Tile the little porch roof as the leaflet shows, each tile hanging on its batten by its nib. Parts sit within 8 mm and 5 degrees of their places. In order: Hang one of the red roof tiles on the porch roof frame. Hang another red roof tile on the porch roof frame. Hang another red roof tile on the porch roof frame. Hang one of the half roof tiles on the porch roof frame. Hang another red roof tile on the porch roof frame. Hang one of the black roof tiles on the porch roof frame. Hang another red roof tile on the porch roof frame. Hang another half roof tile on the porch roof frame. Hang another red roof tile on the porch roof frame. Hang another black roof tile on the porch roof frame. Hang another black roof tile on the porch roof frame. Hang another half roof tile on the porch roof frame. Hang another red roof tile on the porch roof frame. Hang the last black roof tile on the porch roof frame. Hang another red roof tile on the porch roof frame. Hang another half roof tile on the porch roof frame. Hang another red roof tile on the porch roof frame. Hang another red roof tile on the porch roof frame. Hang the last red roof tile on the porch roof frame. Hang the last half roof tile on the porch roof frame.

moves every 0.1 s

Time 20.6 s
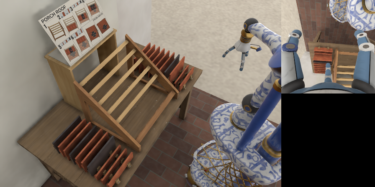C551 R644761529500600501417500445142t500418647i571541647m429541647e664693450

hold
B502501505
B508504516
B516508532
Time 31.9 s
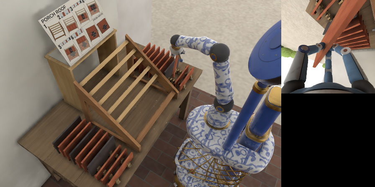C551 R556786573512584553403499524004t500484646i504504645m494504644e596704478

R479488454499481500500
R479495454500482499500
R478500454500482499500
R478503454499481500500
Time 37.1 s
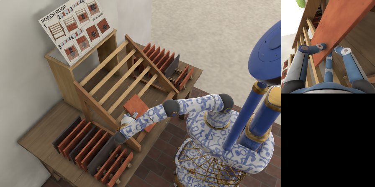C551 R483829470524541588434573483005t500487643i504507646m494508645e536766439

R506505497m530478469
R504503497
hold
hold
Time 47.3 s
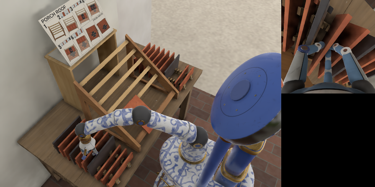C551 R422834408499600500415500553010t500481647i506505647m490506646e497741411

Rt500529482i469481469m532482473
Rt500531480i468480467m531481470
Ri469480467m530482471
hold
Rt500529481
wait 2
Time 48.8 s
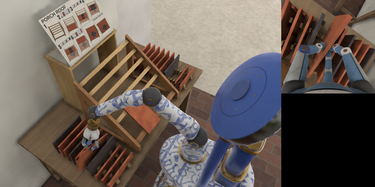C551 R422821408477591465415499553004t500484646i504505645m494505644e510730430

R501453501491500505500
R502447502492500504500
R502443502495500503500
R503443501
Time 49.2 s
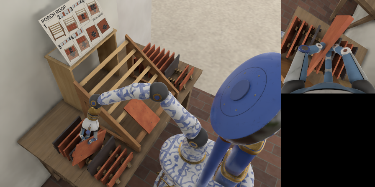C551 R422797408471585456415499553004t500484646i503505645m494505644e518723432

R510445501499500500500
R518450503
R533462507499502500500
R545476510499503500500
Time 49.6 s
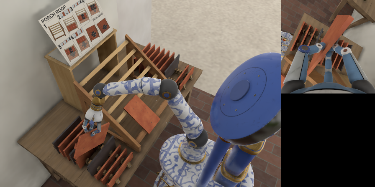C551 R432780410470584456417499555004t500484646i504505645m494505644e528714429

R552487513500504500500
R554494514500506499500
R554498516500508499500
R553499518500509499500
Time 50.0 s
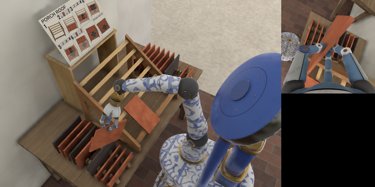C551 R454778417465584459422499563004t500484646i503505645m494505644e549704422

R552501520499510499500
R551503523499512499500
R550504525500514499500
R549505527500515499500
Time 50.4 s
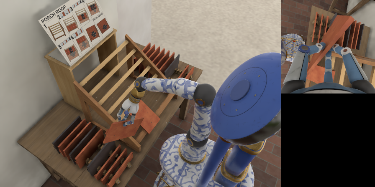C551 R475780426458584466435499576004t500484646i503505645m494505644e564700409

R547505529500516499500
R545506531500518499500
R541505532500519499500
R538505532500519499500
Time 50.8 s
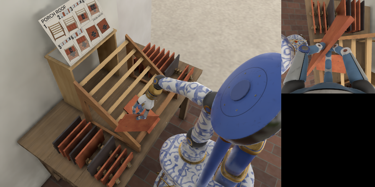C551 R491782438451584476454499589004t500484646i503505645m494505644e573700399

R533505532500519499500
R530505532499519499500
R527505533499519499500
R524504533500519499500
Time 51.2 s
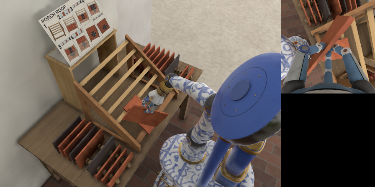C551 R504785454446584491483500599004t500484646i503505645m494505644e575701395

R522504532500520499500
R520504532500520499500
R518504532500519499500
R516503533500519499500
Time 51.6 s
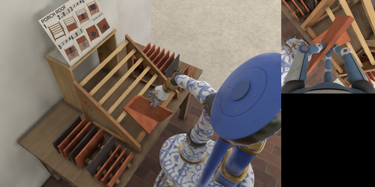C551 R512787467446584505511501599004t500484646i503505645m494505644e574700396

R514503532500519499500
R512503532500519500500
R511503532500519500500
R509505532500519500500
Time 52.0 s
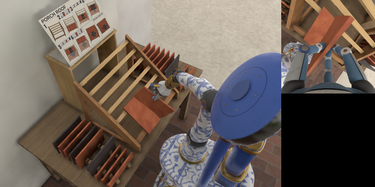C551 R516789482450584519538501593004t500484646i503505645m494505644e572700400

R505512528501517500500
R502518523501513499500
R500518515500508499500
R498514509500504500500
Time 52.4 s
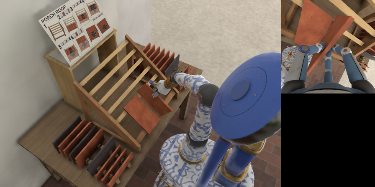C551 R517797491454585527552501585004t500484646i503505645m494505644e569700409

R499507503
hold
hold
hold
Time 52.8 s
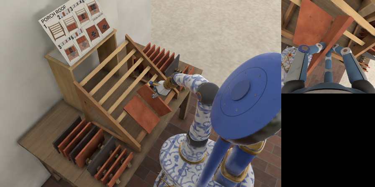C551 R517798491454584528553500585004t500484646i503505645m494505644e569700411

R495505504501498499500
R490512507502496498500
R490513507502497499500
R495509505500498500500
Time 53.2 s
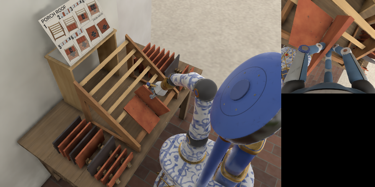C551 R513803494455585528549498587004t500484646i503505645m494505644e567700416

R502504508495496503500
R508501515490493507500
R511500519488491509500
R511501519487490509500e503512544
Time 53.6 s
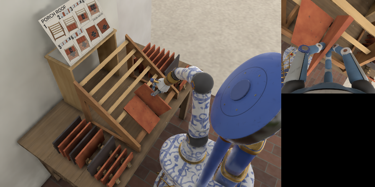C551 R516804499445583511539514591004t500484646i503505645m494505644e565702428

R509503519487490509500
R509504520487490509500
R508507522487491508500
R508510524487491508500
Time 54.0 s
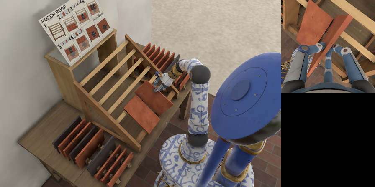C551 R518806506437577490525533591004t500484646i504505645m494505644e567710448

R506513526487491509500
R504517526487491509500
R501520526488491509500
R498523525488491509500t500528482
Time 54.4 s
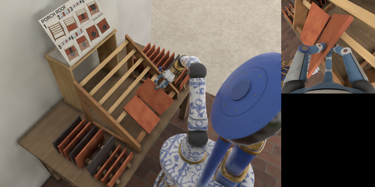C551 R521813517432565466508552585004t500485645i504505645m494505644e569728470

R495525523488491508500
R492527521487491508500
R490529518488491509500t500527483
R490530513489492508500
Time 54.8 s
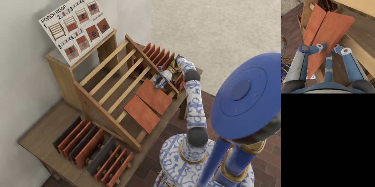C551 R518823525431548445489567573005t500486644i504507646m494507644e569758487

R496522505493495505500
R501511498
R504504496
R503502498
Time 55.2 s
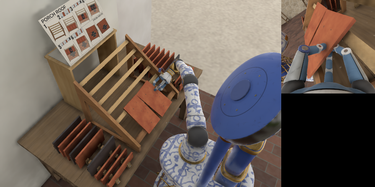C551 R518829526432540438482572567005t500487643i504508646m494508645e569771490

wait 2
Ri469476466m530478470
hold
R500502500501501499500t500520489i475481476m524482479
R500501500500502498500t500507497i490493494m509493494
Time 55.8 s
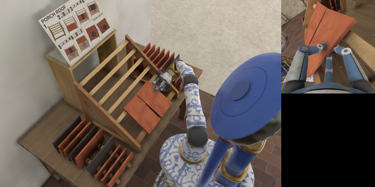C551 R519830526432540439482572567005t500487643i504508646m494508645e569771490

R501500500498503497500t500499500i501500500m499500500
Rm499500500
Rt500498500i501499499m499499499
Rt500498500i501499499m499499499
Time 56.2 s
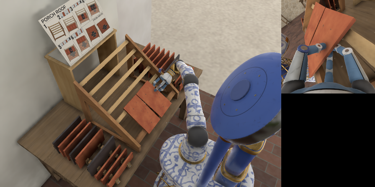C551 R519830526431540439486574566011t500485643i506511647m492511646e569770490

R501499500t500493501i506501499m493501500
R505499501t500484502i518506499m484505500
R511499502t500484502i523508498m479507500
R518501502t500490502i522506498m480505500
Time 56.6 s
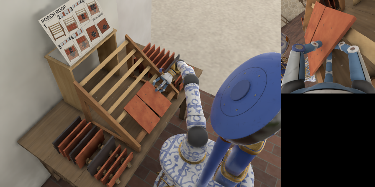C551 R520830526431541440486574566032t500474645i516515646m483515646e570771490

R524503502501500499500t500498501i516502498m485502499
R525506502501501499500t500502501i509499499m491499500
R520506502t500502500i498497501m496497499
R503498506i493497502m505497501
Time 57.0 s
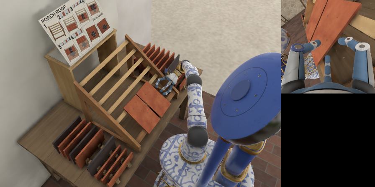C551 R530832527431542441487573567057t500469647i535518645m465517646e575772490

R486489509i492498502m508498501
R481489504i494498501m508498501
R484494495
R485498485
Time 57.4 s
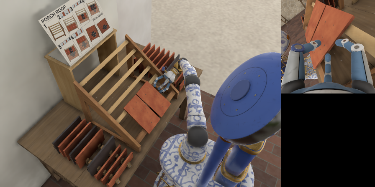C551 R524829528431542441487573567046t500470646i527515647m473515647e572772490

R483499477m501500500
R480500471
R478500468
R478500468i502497500m500497500
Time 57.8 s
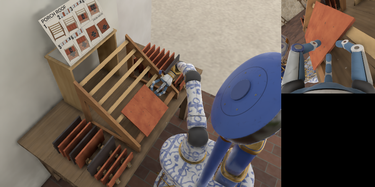C551 R518829519431542442488573567046t500470646i525518646m474518646e570758487

R479499469i502496500m500496500
R479499468
R480500470500499500500i502496501
R486500479i502496501m500495500
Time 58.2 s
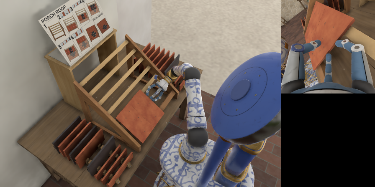C551 R511829507431543442488573568046t500470646i526517646m474517646e567749484

R492500488i502496501m500495501
R495500493i502495501
hold
Ri502495501m499495500
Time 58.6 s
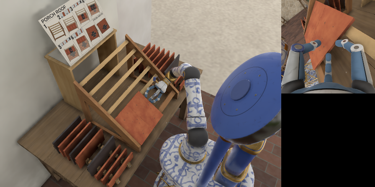C551 R509829505431543442488573568045t500470646i526516647m474516647e566747483

hold
Ri503496500
R501495498i498498499m502498499
R508485499t500506499i490495497m509496497
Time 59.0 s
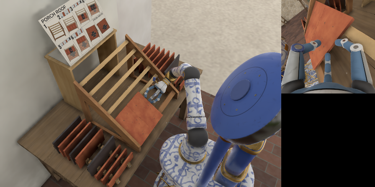C551 R509828504431543441487573567044t500470646i527513647m474513647e566747483

R511473499501499500500t500512496i482492493m517492493
R507460496503497499500t500518493i478489489m522489489
R494455490505495498500t500496502i506504503m494504503
R475460484508492498500t500490504i513508506
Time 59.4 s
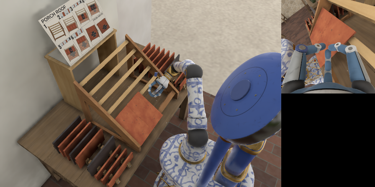C551 R511813502434546441486570570010t500483642i510505640m490505640e567736476

R460469480510489498500
R453474477511488497500m494504502
R453476475512489497500
R453477474512489497500
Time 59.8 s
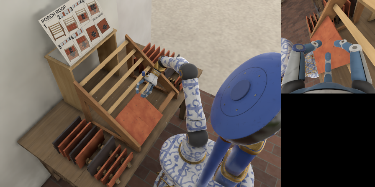C551 R496803494444557439478560577038t500472646i523513647m477513647e557725466

R453479473512488497500
R453480472513488497500i501500500
R454481470513488497500
R455482469513488497500
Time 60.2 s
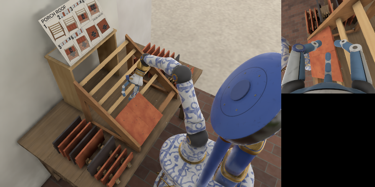C551 R474794480459572443465545582039t500472647i524514647m476514647e547720456

R455483468513488497500
R455484466513488497500
R456485464513488497500
R457487463514487497500
